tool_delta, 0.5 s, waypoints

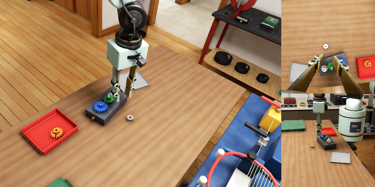R 5 604 630, -1 100 0, -82 -1 -58, 44. Camera 736, 9 68 72, 99 -13 0

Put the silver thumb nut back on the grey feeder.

R546479535500501445500
